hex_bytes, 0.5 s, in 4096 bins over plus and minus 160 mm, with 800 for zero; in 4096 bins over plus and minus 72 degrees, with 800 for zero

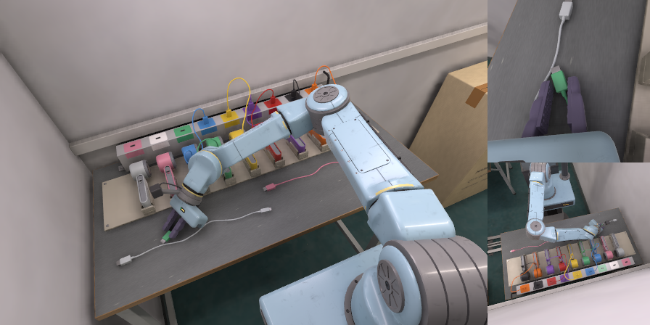R -243 622 358, -59 57 -57, -70 0 72, 20. Base. Camera 640, -6 73 68, 100 8 0

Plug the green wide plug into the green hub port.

7F37F8845800800800FF8800800800
